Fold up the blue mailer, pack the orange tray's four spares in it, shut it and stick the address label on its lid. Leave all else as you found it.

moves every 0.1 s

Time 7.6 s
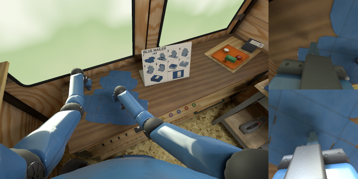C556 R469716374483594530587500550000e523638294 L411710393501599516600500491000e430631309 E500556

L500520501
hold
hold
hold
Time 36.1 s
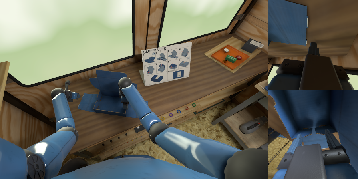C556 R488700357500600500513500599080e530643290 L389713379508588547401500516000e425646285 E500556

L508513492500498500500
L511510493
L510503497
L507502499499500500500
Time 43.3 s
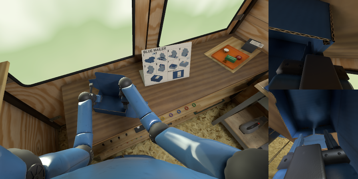C556 R488700358499600500513500599071e530643290 L433712374509586550401502514017e444654267 E500556

hold
hold
hold
R500501501500500500500
hold
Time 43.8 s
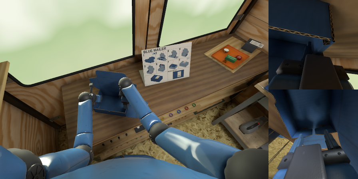C556 R488700358499600500512500599071e530643290 L433712374508586550401502514017e444655267 E500556

hold
hold
R500501501499500500504 L500510501500500502506
L500513501
L500517501
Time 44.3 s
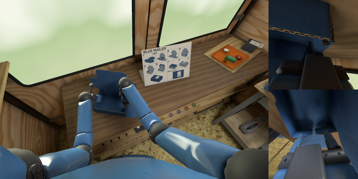C556 R488700358499600500512500599071e530643291 L432712375508586550401501514017e443655268 E500556

R499502502 L500519501
L501519501499500501506
L501520501
L501519501
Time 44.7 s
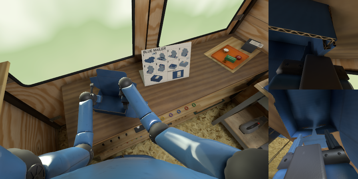C556 R488700358499600500512500599076e530643291 L432714375507587548401500514018e443654270 E500556

L500519502
hold
hold
L501514502502499500510
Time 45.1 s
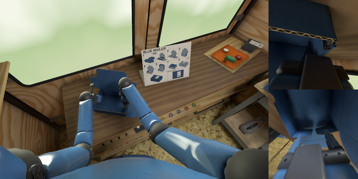C556 R487700358499600500512500599076e529643291 L432714375507588548401500514018e443654270 E500556

L501509502502499500507
L501503502
L501498502503500500500
L501497502
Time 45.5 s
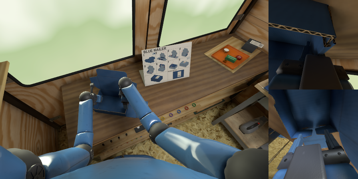C556 R488700357500600500513500599075e530643290 L433713374507587548401500514025e444654268 E500556

L501498502
hold
hold
hold
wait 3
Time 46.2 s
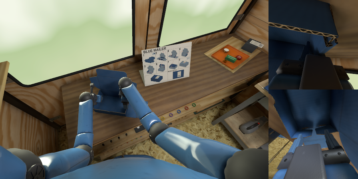C556 R488700357500600500512500599075e530643290 L433713374507587549401500514025e444655267 E500556

L499501501
hold
hold
L499501501500500500475
hold
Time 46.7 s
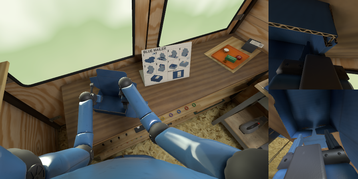C556 R488700357499600500512500599075e530643290 L433713374507587549401500514025e444654267 E500556

L499502501
L499503500
L500503500
hold
hold
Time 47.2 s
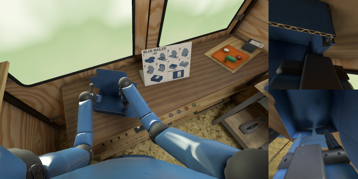C556 R488700357500600500512500599075e530643290 L433713374508587549401501514015e444654268 E500556

L500507500501500501494
L500511500
L500514500
L500517500500500500504
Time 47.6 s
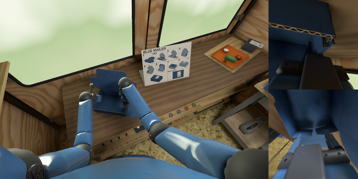C556 R487700358499600500512500599076e530643291 L432713375507587550401500514016e443654269 E500556

L500520500
L501521500
hold
L501520500
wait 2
R498503503499500500504 L501522500501500500506
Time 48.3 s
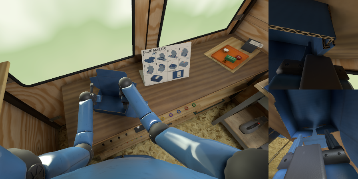C556 R487700358499600500512500599076e530643291 L432713376507587549401500514016e443654270 E500556

L501523500
L501524501
L501525501
R499503503
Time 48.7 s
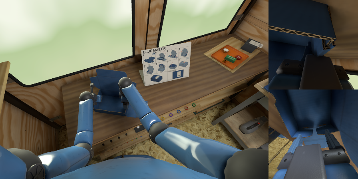C556 R487700358499600500512500599080e529643292 L432714376507588548401500514017e443654271 E500556

L501523501503500500506
hold
hold
L501515502504499499510
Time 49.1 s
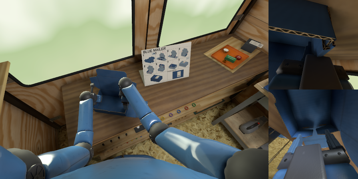C556 R487700358499600500512500599079e529643291 L432714376506588547401500514016e443654271 E500556

L501509502504499499508
L501502502505500499500
L502497502
L501497502
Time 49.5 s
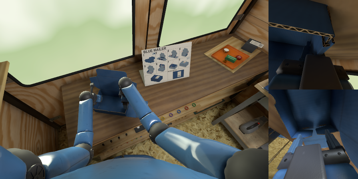C556 R488700357500600500513500599079e530643290 L433713374507588547401500514024e444654268 E500556

L501498502
hold
hold
hold
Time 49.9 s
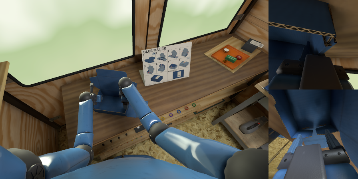C556 R488700357499600500512500599079e530643290 L433712374507587549401500514025e444654267 E500556

hold
L500501500500500500476
L500502500
L500503500
hold
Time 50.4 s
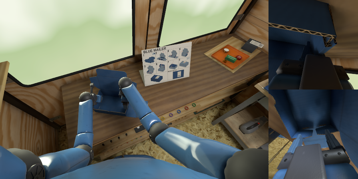C556 R488700357499600500512500599079e530643290 L433713374507587549401500514019e444654267 E500556

L500503501
hold
hold
hold
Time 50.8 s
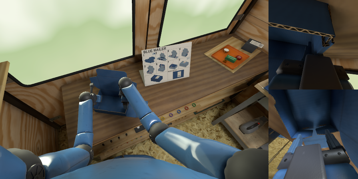C556 R488700358499600500512500599079e530643290 L433713374507587549401501514015e444654268 E500556

hold
L500507500501500500506
L501511500
L501514500
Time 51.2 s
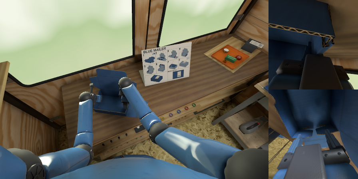C556 R488700358499600500512500599080e530643290 L432713375507587549401500514016e443654268 E500556

L501516500
L501518500500500500500
L501519500
L501520501501500500506
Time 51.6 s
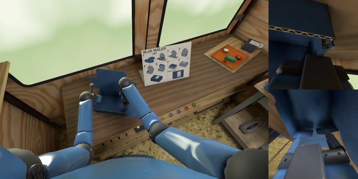C556 R488700358499600500512500599080e530643291 L432714375507587548401500514016e443654270 E500556

L501520501
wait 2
L501520501
L501521501
L501522501
L501523502
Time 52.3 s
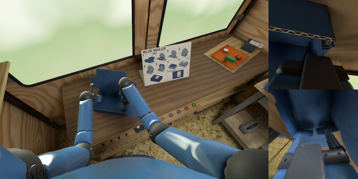C556 R487700358499600500512500599080e529643291 L432714375506588547401500514016e443654271 E500556

hold
hold
L501522502
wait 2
L501514502504500499490
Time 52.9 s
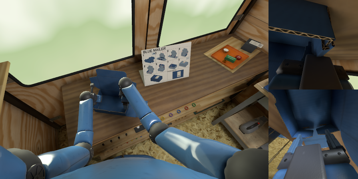C556 R487700358499600500512500599080e529643291 L432714375506588547401500514016e443654271 E500556

L501507502
L501501502
L501496502
L501494502
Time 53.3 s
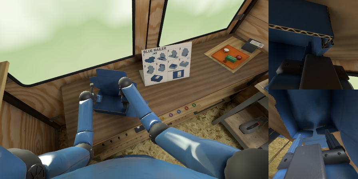C556 R488700357500600500513500599079e531643289 L433714374507589546401501513014e444654269 E500556

L502495502505501500493
L502497502504501499493
L502499502504501499493
hold
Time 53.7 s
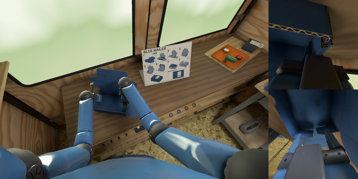C556 R488700357500600500513500599079e530643290 L433713374506588547401499514014e444654269 E500556

hold
L501499501
hold
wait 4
L501504501
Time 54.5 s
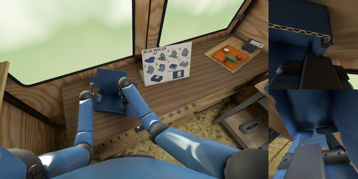C556 R488700357500600500513500599079e530643289 L433713374506588547401499513014e444654268 E500556

L501508501
L501510501504500499500
L501511501
L502513500
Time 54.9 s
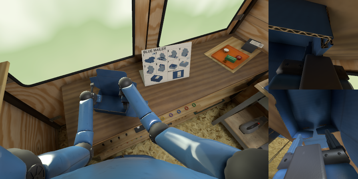C556 R488700358499600500512500599080e530643290 L432714375506588546401499514013e443654270 E500556

L501515500
L501516500
L501517500
hold
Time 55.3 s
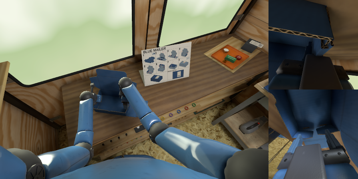C556 R488700358499600500512500599080e530643291 L432714375506588547401499514014e443654271 E500556

hold
hold
hold
hold
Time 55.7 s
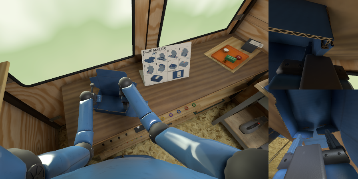C556 R488700358499600500512500599080e530643291 L432714375506588547401499514014e443654271 E500556

hold
hold
hold
hold
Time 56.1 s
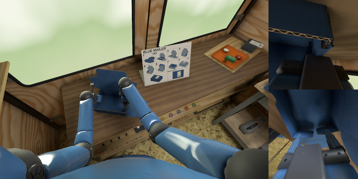C556 R488700358499600500512500599080e530643291 L432714375506588547401499514014e443654271 E500556

R499502501499500500496 L502511502
L502506504
L502502504
L502499504
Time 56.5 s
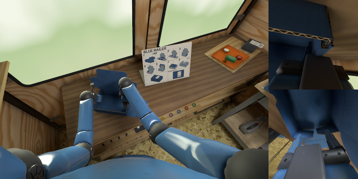C556 R488700357500600500513500599079e531643290 L433714375507588547401500514014e444654269 E500556

R500502501
R500502501 L501499502
R500502500500500500496
hold
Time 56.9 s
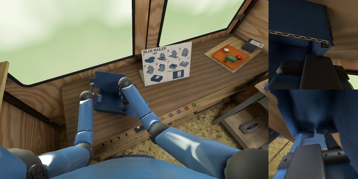C556 R488700357500600500513500599071e530643289 L433714375507587548401500514014e444654269 E500556

hold
R500502500 L500501500
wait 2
R513491498500492498460 L500503500
R527482497503481496460 L500504500
R539487498507471494460 L500506500
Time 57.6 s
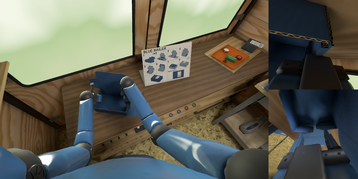C556 R494696357502600502499498600071e533645287 L433714375507588548401500514014e444654269 E500556

R547498499510463492500 L500508500
R550504501511460491460
R549506502511459491460
R547508502511460490463
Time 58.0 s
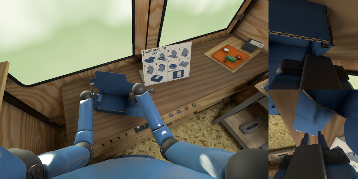C556 R514697357507597521443486581026e544653273 L432714375506588547401500514014e443654270 E500556

R543513502511460489500
R533523502510461487500
R523531503509464486500
R515532503508471487500
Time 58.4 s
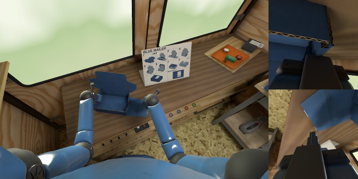C556 R530706358506592540406492534000e552656259 L432714376506588547401500514014e443654270 E500556

R509526503506478489500
R504516502503488494500
hold
hold
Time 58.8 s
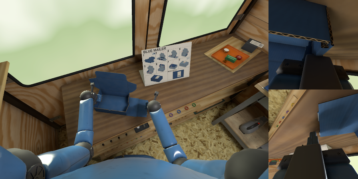C556 R533713358506588546401500514000e553656255 L433714375506588547401500514014e443654270 E500556

R499500500500500500500
R498501501
R495507503
R491512506
R488509505
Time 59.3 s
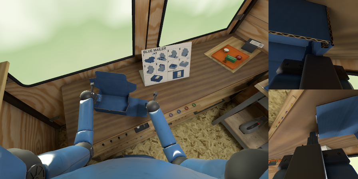C556 R531716359506589546401500514000e552656257 L432714375506588547401500514014e443654270 E500556

R488503503
R493503502
R495502502 L501507500
R496499502
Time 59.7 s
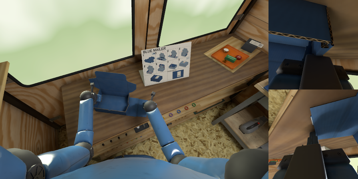C556 R528716360507588546401501514000e551656259 L432714376506588547401499513014e443654270 E500556

R496495502
R495490502
R494487501
R492484501
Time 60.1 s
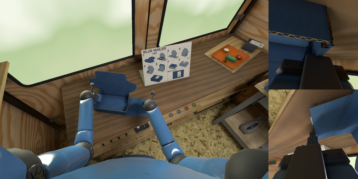C556 R528713360507588546401501514000e551656258 L432714375506588547401499513014e443654270 E500556

R491482502
R487480503
R484480503
R480482503
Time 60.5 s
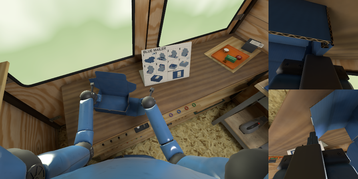C556 R524704360507588546401501514000e550656260 L432714375506588546401499513014e443654270 E500556

R478486504
R476495504
R477503504
R485504502500500500500
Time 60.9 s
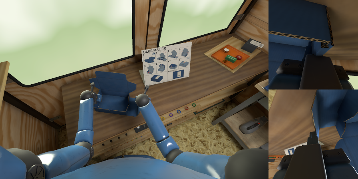C556 R515701362507588546401500514000e548655264 L432714375506589546401499513014e443654270 E500556

hold
hold
hold
R501507501501500512540
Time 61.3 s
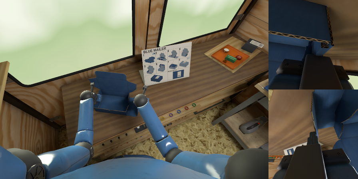C556 R514701362507588547401500514000e547655264 L432714375506588547401500513014e443654270 E500556

R502513501503500524540
R503512500504502529540
R502508500503505532540
R498506501501509535540
